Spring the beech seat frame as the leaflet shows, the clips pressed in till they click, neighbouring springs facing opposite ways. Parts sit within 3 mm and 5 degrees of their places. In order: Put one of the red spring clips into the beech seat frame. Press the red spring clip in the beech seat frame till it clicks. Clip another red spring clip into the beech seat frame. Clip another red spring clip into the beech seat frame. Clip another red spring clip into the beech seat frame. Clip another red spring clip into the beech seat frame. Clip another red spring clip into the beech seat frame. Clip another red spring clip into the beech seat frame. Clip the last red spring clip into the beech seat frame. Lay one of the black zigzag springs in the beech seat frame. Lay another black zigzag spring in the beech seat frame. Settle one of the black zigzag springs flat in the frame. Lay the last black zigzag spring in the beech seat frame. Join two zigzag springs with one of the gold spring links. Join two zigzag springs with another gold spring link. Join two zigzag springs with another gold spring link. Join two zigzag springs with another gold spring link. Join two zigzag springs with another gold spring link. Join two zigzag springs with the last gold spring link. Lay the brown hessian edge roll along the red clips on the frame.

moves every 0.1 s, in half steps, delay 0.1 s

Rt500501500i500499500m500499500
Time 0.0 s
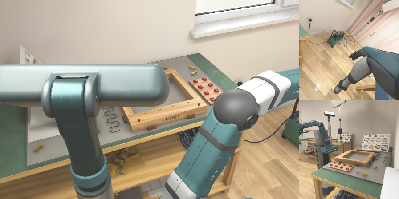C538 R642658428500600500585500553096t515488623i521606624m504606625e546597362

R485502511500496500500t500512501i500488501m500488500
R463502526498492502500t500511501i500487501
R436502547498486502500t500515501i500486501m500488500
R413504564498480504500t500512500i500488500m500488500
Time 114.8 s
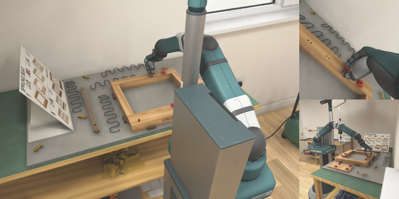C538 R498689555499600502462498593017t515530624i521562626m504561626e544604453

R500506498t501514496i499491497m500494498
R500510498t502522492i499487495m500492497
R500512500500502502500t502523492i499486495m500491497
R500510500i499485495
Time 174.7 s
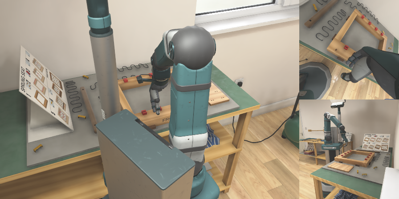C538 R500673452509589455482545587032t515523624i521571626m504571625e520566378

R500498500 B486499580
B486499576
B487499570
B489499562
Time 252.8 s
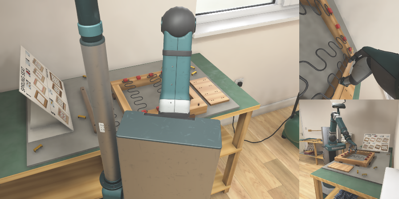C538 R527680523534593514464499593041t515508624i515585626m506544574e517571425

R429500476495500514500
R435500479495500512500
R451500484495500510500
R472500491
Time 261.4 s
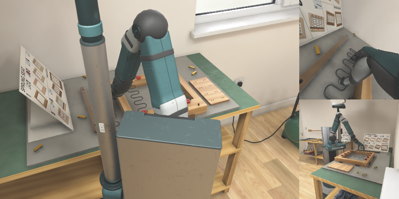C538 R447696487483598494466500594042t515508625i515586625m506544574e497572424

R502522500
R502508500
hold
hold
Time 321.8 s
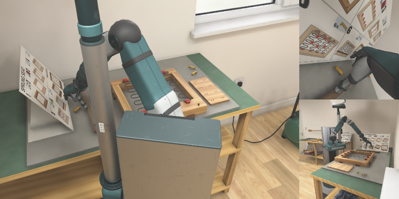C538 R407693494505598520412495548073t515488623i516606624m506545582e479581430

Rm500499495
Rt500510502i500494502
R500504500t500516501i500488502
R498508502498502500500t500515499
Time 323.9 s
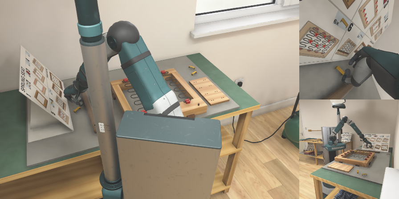C538 R407695495505598518414495550009t517530605i518563607m506544573e477583431

Ri500501501
hold
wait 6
R500518500
R500538500
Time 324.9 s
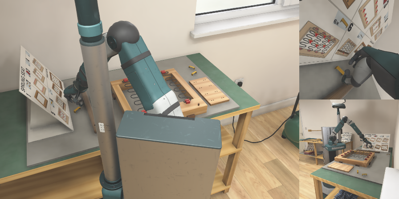C538 R407696495504598518414495550011t517529606i518565608m506544574e477583431

R500546500
R502538500
R502522498
hold
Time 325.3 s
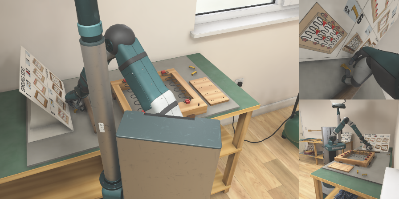C538 R407704495505598518414495550011t517529606i518565608m506544574e474586434

R500500500
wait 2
Rt500505500i500495500
hold
Rt501504500
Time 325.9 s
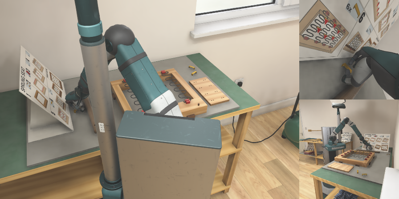C538 R407704495505598518414495550008t517530606i518563608m506544574e473587435

Rt501502500i501495500
Rt501502500i501495500
Rt500498500i501495500
Rt499496500i500495500
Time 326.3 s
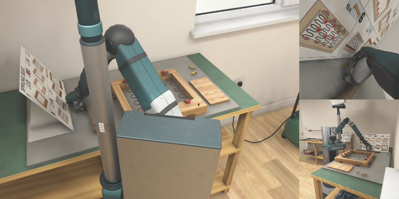C538 R407704495505598518414495550001t518534606i519557608m506544574e473587435

Ri500495500
Rt500501500i500499499
Rt500504499i500499498m500500498
Rt500503500i500498499m500500501
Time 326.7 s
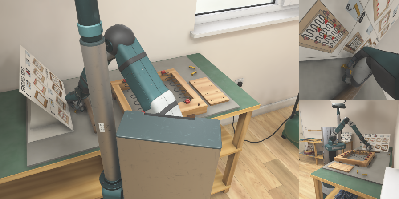C538 R407704495505598518414495550002t517531606i519554608m506544574e473587435

Rt500500499m500500499
R500490500i501496499m500500498
R500474500m500500497
R510454505500502500500m500500497
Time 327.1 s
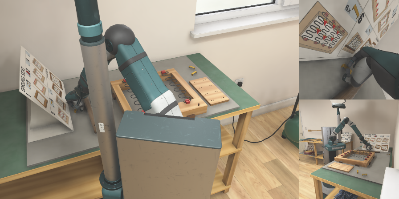C538 R407703495505598518414495550002t517531606i519553608m506544572e474586435

R531440514500506500500m500500497
R555430527500512500500
R576424536498516498500
R592430545498518498500
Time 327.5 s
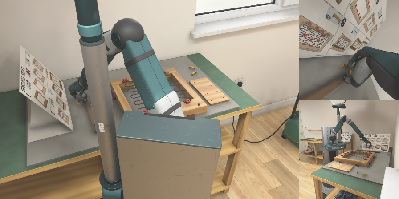C538 R414690498505598518417495555002t517531606i519553608m506544569e481581431

R607446553500522496500
R615468556498524496500
R619484558498526496500
R623496560500526498500
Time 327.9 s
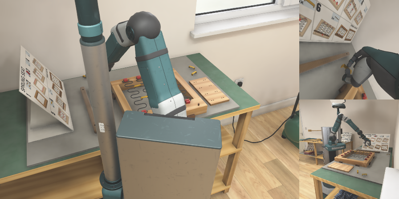C538 R435681508509598515426497567002t517531606i519553608m506544569e492575427

R625500562500526496500
R625502562498526496500
R625502562498528496500
R627504562500528498500
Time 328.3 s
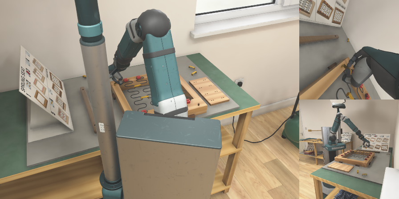C538 R459681519514598512439499580002t517531606i519553608m506544569e499574429

R627506562500526498500
R623514560498524496500
R615520554498524498500
R596522545500520498500
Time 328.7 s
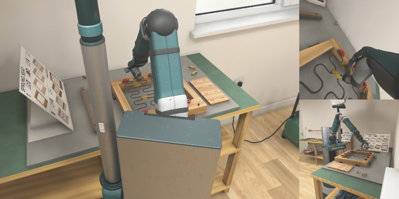C538 R483682531517598508455500589002t517531606i519553608m506544569e505575434

R576518534500514498500
R549512522500508498500
R525506511
hold
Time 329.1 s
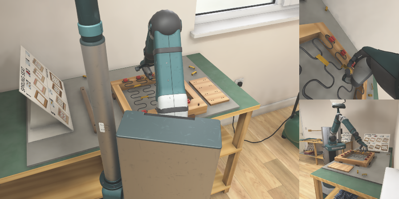C538 R495685537518598506463501593002t517531606i519553608m506544569e509578440

hold
hold
R502500500
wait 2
R500500502498502500500
R500502502496502500500
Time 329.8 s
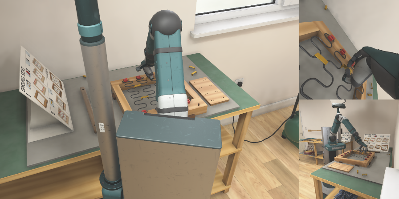C538 R496686537518598506463501593002t517531606i519553608m506544569e509578440

R500504502494502500500
R500504502494502500500
R500502502496504502500
R500502502496504502500
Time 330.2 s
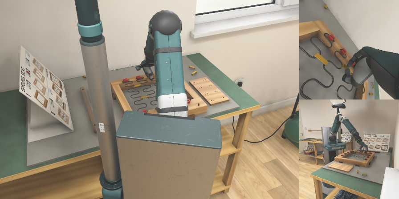C538 R496686537518598502464504593002t517531606i519553608m506544569e509579441

R500502502494502500500
R500502502494502500500
R500504502496502500500
R502504502496504502500
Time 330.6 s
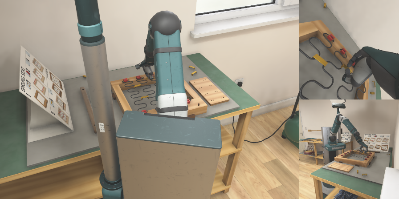C538 R496687537517599499466507594002t517531606i519553608m506544569e509579442

R502508502
R500514500498502500500
R500516500
R500516500
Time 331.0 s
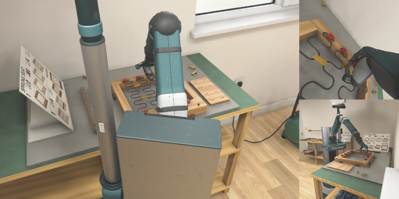C538 R496689538516599496468509594002t517531606i519553608m506544569e509580444

hold
hold
R500500500
hold
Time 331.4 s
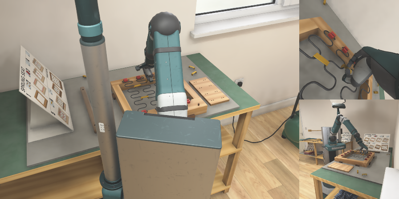C538 R496691538516599496468509594002t517531606i519553608m506544569e509581445

Rt501501500
Rt500501500i500499500
Rt500499500i500501500
Rt500496501i500504500
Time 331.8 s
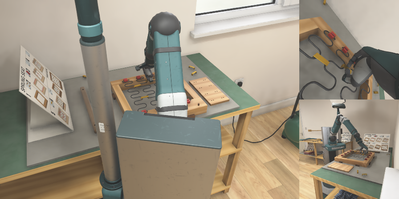C538 R496691538516599496468509594002t518531607i519553608m506544569e509581445

Rt499495500i499506500
Ri498511500m500500503
Rt500501499m500500504
Rm500500502
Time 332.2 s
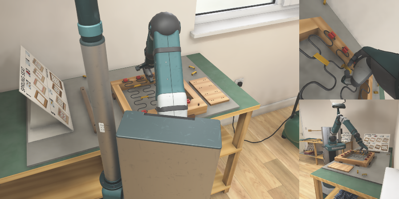C538 R496691538516599496468509594010t517527607i519559608m506544569e509581445

Rm500500502
R500494500m500500502
R500488500
R500478500m500500502
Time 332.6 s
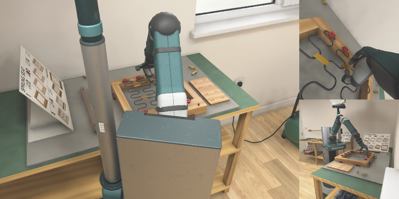C538 R496690538516599496468509594010t517529606i517565608m506543573e509581445

R500472500
R500468500
R500470500
R502480500
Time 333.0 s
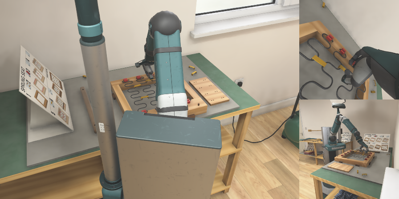C538 R496685538516599496468509594010t517529606i517565608m506543574e509579442

hold
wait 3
Rt500499502i500501502m500500501
Rt501493509i499509510m499499509
Rt501479517i498523517m498513533
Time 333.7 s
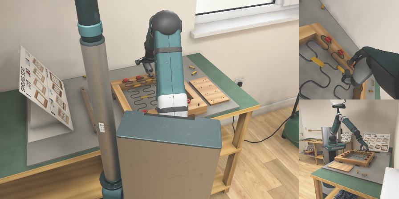C538 R496683538516599496468509594011t517528607i517566609m506543575e509578441

Rt499467515i501532514m498542547
Rt498467509i504530506m499556541
Rm499546520
Rt498491499i504507499m500525503
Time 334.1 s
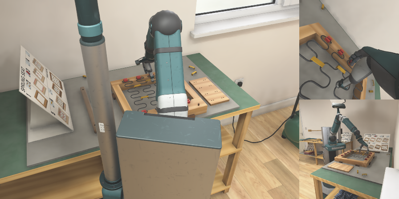C538 R496683538516599496468509594085t517494625i519601625m504586625e509578441

Rt499497499i502503499m500514499
hold
hold
hold
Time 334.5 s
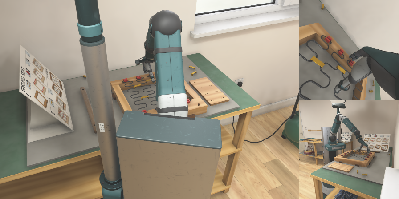C538 R496683538516599496468509594096t515489623i521603625m504605625e509578441

Ri500503499
R498500500
R478502505500498502500
R453504514498496502500
R421506524498494504500
